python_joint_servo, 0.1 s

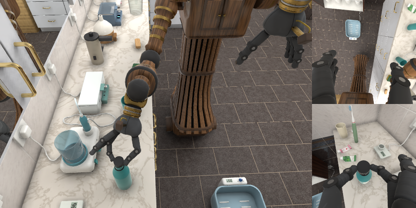R joints 44 19 72 2 -66 100, 813 -469 1051, 73 -30 -62, -33 -94 7, 29, tips 0 -25 145, 23 86 141, 0 21 146, -23 92 138. L joints 111 -22 5 9 -115 114, 665 -28 1325, 0 0 -100, 0 -100 0, 126, tips 0 76 145, 23 -74 147, 0 -74 147, -23 -74 147. Torso joints 781. Camera 1139 -360 1699, -65 3 -76, 4 100 0
right.servo_j([0.766, 0.334, 1.250, 0.030, -1.153, 1.753])
right.gripper.move(0.029)
right.move_thumb(0.000, -0.025, 0.145)
right.move_index(0.023, 0.086, 0.141)
right.move_middle(0.000, 0.021, 0.146)
right.move_ring(-0.023, 0.092, 0.138)
left.servo_j([1.944, -0.386, 0.089, 0.151, -2.000, 1.996])
left.gripper.move(0.126)
left.move_thumb(0.000, 0.076, 0.145)
left.move_index(0.023, -0.074, 0.147)
left.move_middle(0.000, -0.074, 0.147)
left.move_ring(-0.023, -0.074, 0.147)
torso.move(0.781)

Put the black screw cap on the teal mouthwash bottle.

right.servo_j([0.760, 0.335, 1.248, 0.030, -1.147, 1.756])
right.gripper.move(0.014)
right.move_thumb(0.000, -0.021, 0.143)
right.move_middle(0.000, 0.016, 0.145)
right.move_ring(-0.023, 0.093, 0.137)
left.servo_j([1.898, -0.389, 0.174, 0.137, -2.043, 2.002])
